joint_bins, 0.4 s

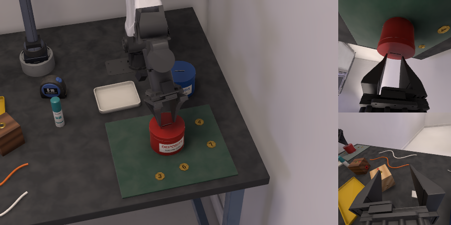R joints -61 15 137 65 16 54, 301 -379 119, 77 60 -22, 61 -79 -3, 75. L joints 0 -7 121 31 95 6, 399 309 93, 56 8 -82, -14 99 1, 36. Camera 1356 94 1136, -68 16 -72, 23 97 0

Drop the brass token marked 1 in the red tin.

128 128 128 128 128 128 255 128 128 126 131 128 128 123
